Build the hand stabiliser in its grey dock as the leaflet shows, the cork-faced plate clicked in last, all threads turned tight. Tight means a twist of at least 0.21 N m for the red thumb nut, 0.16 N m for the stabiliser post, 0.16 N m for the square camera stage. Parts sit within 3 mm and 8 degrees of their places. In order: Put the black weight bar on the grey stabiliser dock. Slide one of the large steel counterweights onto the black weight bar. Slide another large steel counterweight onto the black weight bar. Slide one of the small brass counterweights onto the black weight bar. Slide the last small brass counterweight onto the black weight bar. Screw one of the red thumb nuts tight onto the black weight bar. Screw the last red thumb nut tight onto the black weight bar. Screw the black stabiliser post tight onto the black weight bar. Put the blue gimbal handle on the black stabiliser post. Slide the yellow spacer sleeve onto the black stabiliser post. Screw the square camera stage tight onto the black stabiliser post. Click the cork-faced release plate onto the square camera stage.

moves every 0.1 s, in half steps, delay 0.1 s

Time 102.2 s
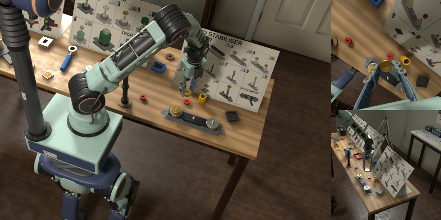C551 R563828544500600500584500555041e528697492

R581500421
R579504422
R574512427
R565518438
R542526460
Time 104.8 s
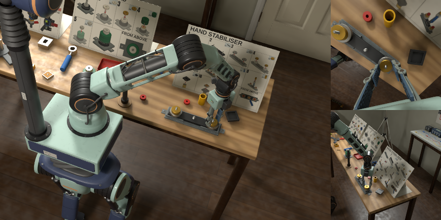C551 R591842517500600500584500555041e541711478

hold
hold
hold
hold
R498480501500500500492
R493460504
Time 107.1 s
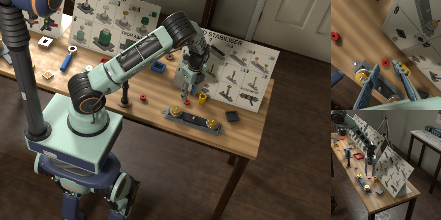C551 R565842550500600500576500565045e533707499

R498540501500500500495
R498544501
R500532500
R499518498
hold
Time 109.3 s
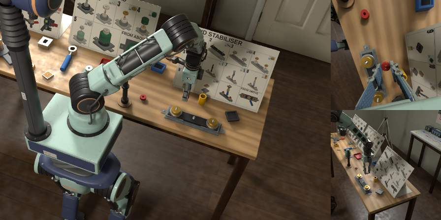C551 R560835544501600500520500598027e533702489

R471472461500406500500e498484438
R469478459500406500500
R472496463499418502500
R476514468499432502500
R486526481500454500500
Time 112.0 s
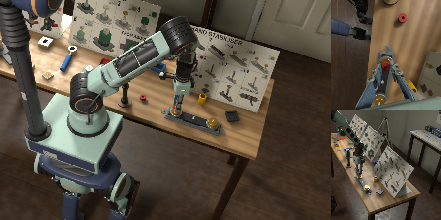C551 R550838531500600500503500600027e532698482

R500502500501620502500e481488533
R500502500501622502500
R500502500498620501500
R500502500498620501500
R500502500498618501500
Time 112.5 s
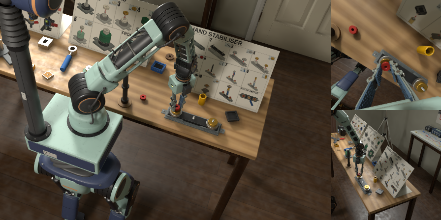C551 R550839531500600500591500541027e525694492

R500502500500622500500
R500502500500620500500
R500502500498620501500
R500504500499618502500
R500504500501620502500
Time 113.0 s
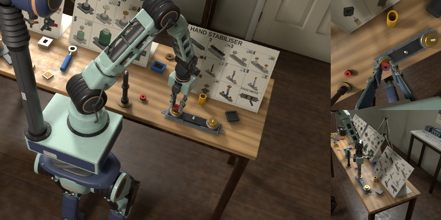C551 R550839531500600500576500436027e518692502

R499504498500620500500
R500504500500620500500
R500504500500618500500
R500504500498620501500
R500504500500618500500e478506532
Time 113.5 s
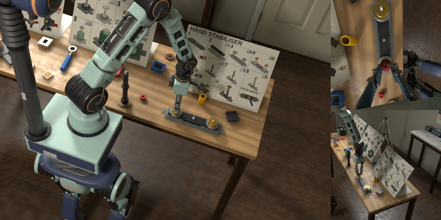C551 R550839531500600500475500403027e511692511

R499504498500620500500
R499504498500620500500
R500504500498602501511
R500504500498518501500
R500502500500430500500
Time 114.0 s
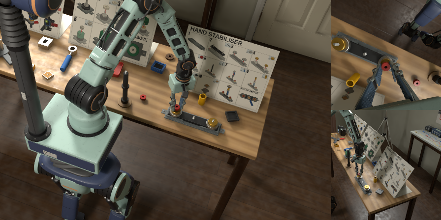C551 R550839531500600500406500467030e505694520

R501500498500388500500
R499500498500380500500
R498500501500380500500
R500500500500382500500
R500500500500382500500
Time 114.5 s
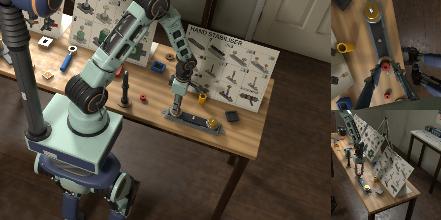C551 R550839531500600500480500402038e510692513

R501500502500380500500
R500498500500380500500
R500498500500380500500
R500500500501380502500e530502455
R500500500501382502500
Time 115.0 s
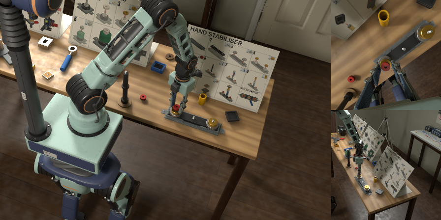C551 R550839531500600500580500439038e517692504

R502500499500380500500
R500500500500380500500
R498502501500382500500
R500500500502380499500
R499500498500382500500
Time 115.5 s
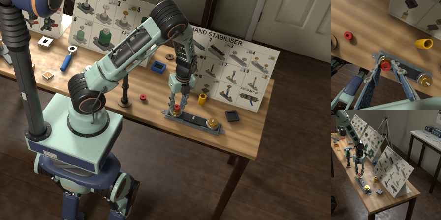C551 R551839531500600500589500545038e524694494

R499500498500382500500
R500500500500380500500
R500500500500380500500
R500500500500380500500
R500500500500380500500e528526454
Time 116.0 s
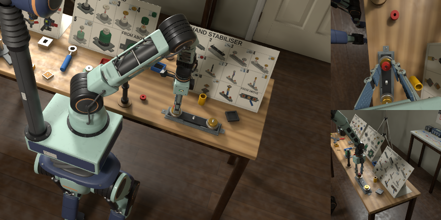C551 R550839531500600500498500600038e531697484

R500500500500380500500
R500500500500390500500
R500500500500430500500
hold
hold
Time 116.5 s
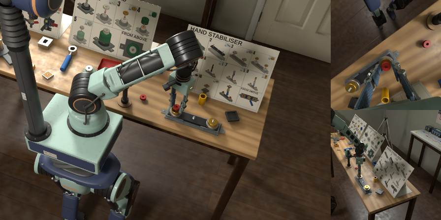C551 R551839531500600500422501563038e536703474

R500500500501500502500
hold
hold
R498500501500550500462
R498500501500600500500
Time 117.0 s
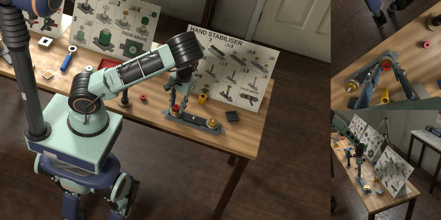C551 R551839531500600500425500566038e537704473

R501500502499620498500
R500500500500622500500
R502500499500620500500
R502500499500618500500
R502500499498618501500
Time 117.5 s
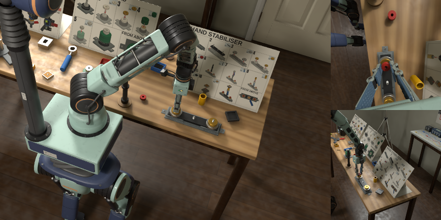C551 R550839531500600500525500597028e531697483

R502500499498620501500
R501500498498622501500e478488536
R501500498498622501500
R499500498498618501500
R499500498498618501500
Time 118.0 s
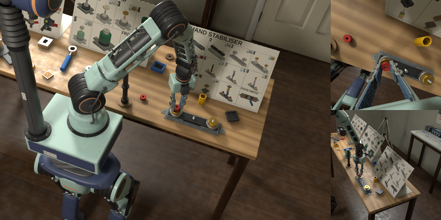C551 R550839531500600501598500519027e524694493

R499500498498618501500
R499502498498620501500
R499502498498618501500
R499502498499620502500
R499502498501620502500
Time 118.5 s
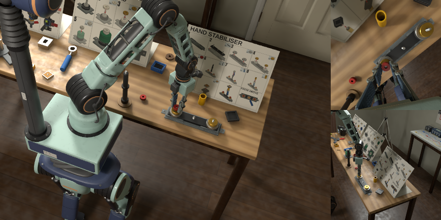C551 R551839531500600500560500420027e517692504

R498502499500618500500
R498502501498618501500
R498502501498618501500
R498502501498620501500
R498502501498620501500e477506534
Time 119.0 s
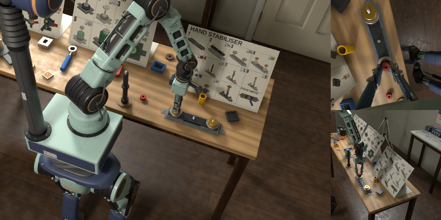C551 R551839531500600500454500411027e511692513

R498502501498618501500
R498502501500602500510
R498500501500520500500
R500500500498432501500
R504500499500388500500
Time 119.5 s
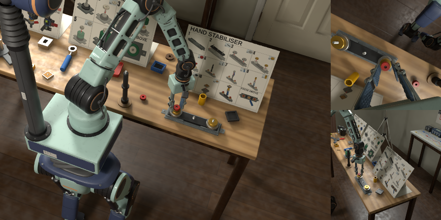C551 R550839531500600500411500454038e506694519

R502500499500378500500
R500498500500380500500
R501498502500380500500
R500500500500380500500
R500500500500380500500
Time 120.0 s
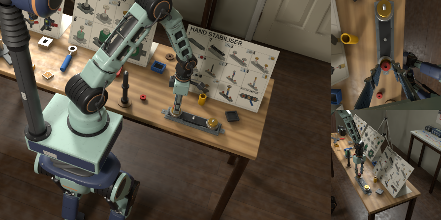C551 R550839531500600500502500400038e512692511

R500500500502382499500
R500500500502380499500
R500500500500380500500
R500500500498380501500
R500500500500380500500
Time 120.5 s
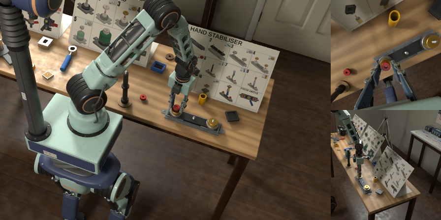C551 R550839531500600500591500458038e519692502

R500500500500382500500
R499500498500380500500
R500500500500380500500
R500500500500380500500e530516453
R500500500500382500500
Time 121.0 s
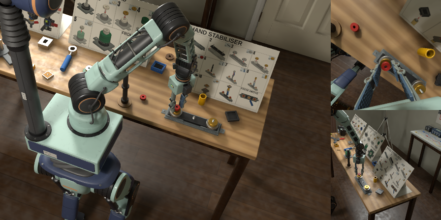C551 R550839531500600500577500564038e525694492

R500500500500380500500
R500500500500382500500
R500500500500382500500
R500500500500382500500
R500500500500380500500
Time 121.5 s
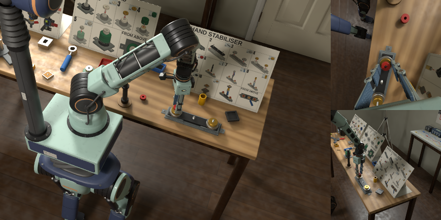C551 R551839531500600500477500597038e532699481

R500500500500388500500
R500500500500432500500
R500500500501474502500
R500500500
hold
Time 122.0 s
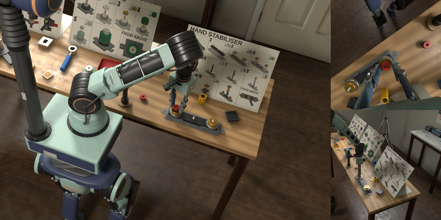C551 R551839531500600500422500563038e537703474

R498500501500508500462
R500500500500550500500
R500500500500596500500e483480528
R500500500500616500500
R500500500500618500500
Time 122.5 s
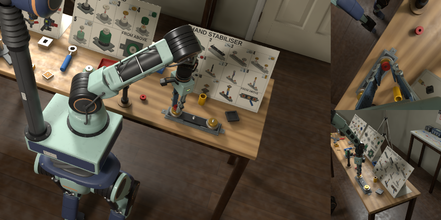C551 R550839531500600500460500592027e535701477

R500502500498620501500
R500502500498620501500
R500502500498620501500
R500502500498620501500
R500502500498620501500e478488538
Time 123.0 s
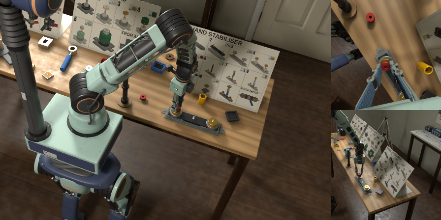C551 R550839531500600501565500576027e528696487

R500502500498620501500
R500502500498622501500
R500502500498620501500
R500502500498618501500
R500502500498618501500
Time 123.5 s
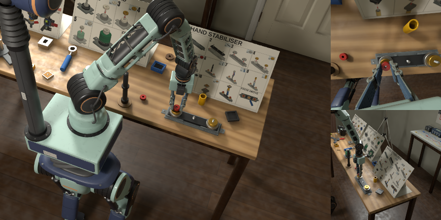C551 R550839531500600500597500475027e521693498

R500502500500620500500
R500502500500618500500
R500502500501622502500
R500502500501620502500
R500504500500620500500
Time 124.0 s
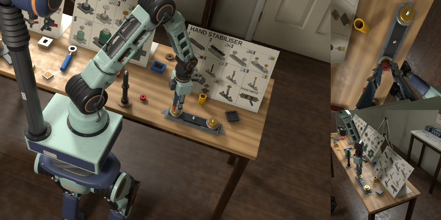C551 R551839531500600500519500402027e515692507

R500504500500618500500
R500504500500618500500
R500504500500618500500e478508532
R500504500498620501500
R500504500498604501511
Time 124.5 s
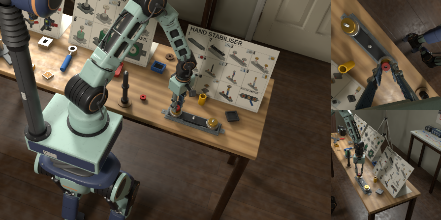C551 R551839531500600500420500440027e508693516

R500504500500520500500
R500502500500432500500
R499500498500388500500
R500498500500378500500
R500498500500380500500
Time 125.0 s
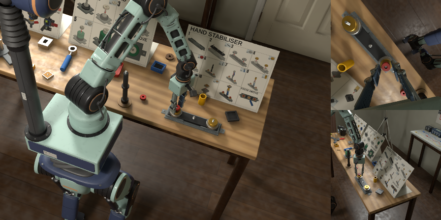C551 R551839531500600500439500420038e508693516

R500500500500382500500
R500500500500380500500
R500500500500380500500
R500500500500380500500
R500500500500380500500e529502458
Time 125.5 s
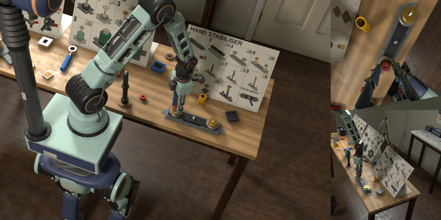C551 R551839531500600500545500411038e515692507

R500500500500380500500
R500500500500382500500
R500500500500382500500
R500500500500382500500
R499500498501382502500
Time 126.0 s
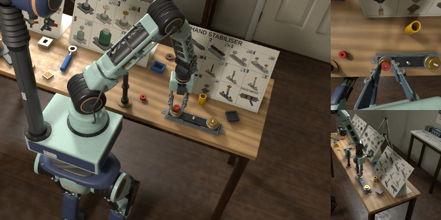C551 R551839531501600500600500502038e522693497

R500500500501380502500
R500500500500380500500
R500500500500380500500
R500500500500382500500
R500500500502382499500
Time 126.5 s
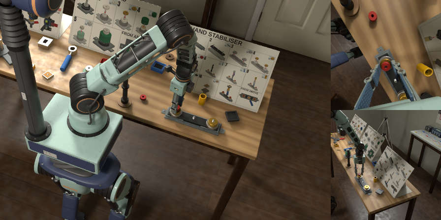C551 R551839531500600499541501591038e529696487

R500500500502382499500
R500500500500380500500
R500500500500380500500
R500500500500390500500
R500500500500430500500e515518474
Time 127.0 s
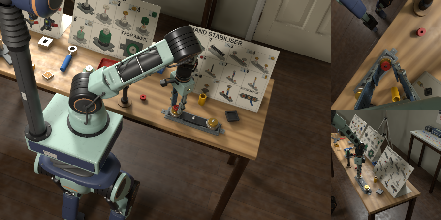C551 R551839531500600500437500578038e535702477

hold
hold
hold
R500500500500550500462
R500500500500600500500
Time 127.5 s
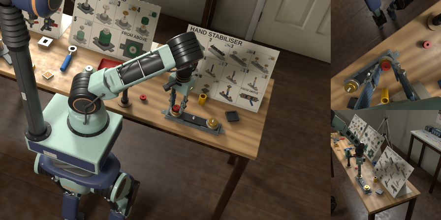C551 R551839531500600500425500566038e537704473

R498500501500618500500
R499500498500620500500
R500500500500620500500
R498500501500622500500
R498500501500620500500
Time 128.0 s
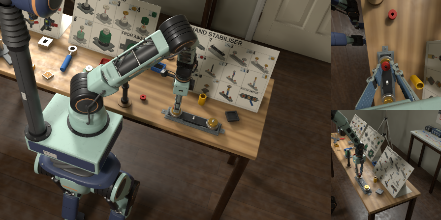C551 R551839531500600500525500597027e531698483

R498500501500620500500
R500500500500618500500
R500500500500620500500e481490533
R500500500500620500500
R500500500501620502500
